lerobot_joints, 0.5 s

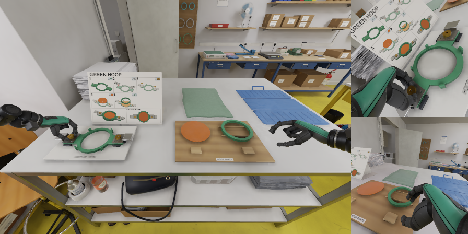R joints 81 101 -100 102 154 -29 -40, 432 -412 121, 21 58 -79, 97 0 26, 44, tips 15 17 124, 24 76 125, 6 76 125, -10 41 66, -21 39 60. L joints 64 73 -74 63 116 -51 -50, 512 519 46, 0 0 -100, -89 45 0, 20, tips 18 -28 124, 24 -63 125, 5 -62 125, -10 -43 56, -22 -42 51. Torso joints 425. Base. Head 0 38. Camera 88 0 497, 79 0 -62, 0 -100 0
{"right_j1.pos": 80.7, "right_j2.pos": 101.0, "right_j3.pos": -100.1, "right_j4.pos": 101.7, "right_j5.pos": 154.4, "right_j6.pos": -29.3, "right_j7.pos": -40.0, "right_grip.pos": 46, "right_thumb_x.pos": 14.9, "right_thumb_y.pos": 17.3, "right_thumb_z.pos": 124.2, "right_index_x.pos": 23.9, "right_index_y.pos": 76.3, "right_index_z.pos": 125.3, "right_middle_x.pos": 6.5, "right_middle_y.pos": 76.0, "right_middle_z.pos": 125.5, "right_ring_x.pos": -9.7, "right_ring_y.pos": 40.5, "right_ring_z.pos": 66.2, "right_little_x.pos": -21.4, "right_little_y.pos": 39.1, "right_little_z.pos": 59.7, "left_j1.pos": 64.0, "left_j2.pos": 73.2, "left_j3.pos": -74.1, "left_j4.pos": 63.5, "left_j5.pos": 115.8, "left_j6.pos": -50.7, "left_j7.pos": -50.2, "left_grip.pos": 21, "left_thumb_x.pos": 18.2, "left_thumb_y.pos": -27.8, "left_thumb_z.pos": 124.3, "left_index_x.pos": 24.3, "left_index_y.pos": -63.1, "left_index_z.pos": 125.4, "left_middle_x.pos": 5.2, "left_middle_y.pos": -62.4, "left_middle_z.pos": 125.4, "left_ring_x.pos": -9.9, "left_ring_y.pos": -43.1, "left_ring_z.pos": 55.6, "left_little_x.pos": -22.1, "left_little_y.pos": -41.9, "left_little_z.pos": 50.9, "t1.pos": 424.9, "forward.pos": 0.0, "left.pos": 0.0, "turn_left.pos": 0.0, "pan.pos": -0.1, "tilt.pos": 38.0}

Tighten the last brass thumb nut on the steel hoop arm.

{"right_j1.pos": 80.7, "right_j2.pos": 100.9, "right_j3.pos": -100.1, "right_j4.pos": 101.7, "right_j5.pos": 154.3, "right_j6.pos": -29.3, "right_j7.pos": -39.9, "right_grip.pos": 46, "right_thumb_x.pos": 14.2, "right_thumb_y.pos": 17.0, "right_thumb_z.pos": 124.2, "right_index_x.pos": 23.7, "right_index_y.pos": 77.1, "right_index_z.pos": 125.4, "right_middle_x.pos": 6.5, "right_middle_y.pos": 75.9, "right_middle_z.pos": 125.5, "right_ring_x.pos": -9.8, "right_ring_y.pos": 40.5, "right_ring_z.pos": 65.5, "right_little_x.pos": -20.9, "right_little_y.pos": 39.1, "right_little_z.pos": 59.0, "left_j1.pos": 63.8, "left_j2.pos": 75.0, "left_j3.pos": -75.0, "left_j4.pos": 66.9, "left_j5.pos": 112.4, "left_j6.pos": -47.0, "left_j7.pos": -41.8, "left_grip.pos": 36, "left_thumb_x.pos": 16.9, "left_thumb_y.pos": -18.8, "left_thumb_z.pos": 124.6, "left_index_x.pos": 23.4, "left_index_y.pos": -73.3, "left_index_z.pos": 125.5, "left_middle_x.pos": 5.1, "left_middle_y.pos": -72.3, "left_middle_z.pos": 125.5, "left_ring_x.pos": -9.9, "left_ring_y.pos": -41.1, "left_ring_z.pos": 59.6, "left_little_x.pos": -21.1, "left_little_y.pos": -39.9, "left_little_z.pos": 52.9, "t1.pos": 424.9, "forward.pos": 0.0, "left.pos": 0.0, "turn_left.pos": 0.0, "pan.pos": 0.0, "tilt.pos": 38.0}
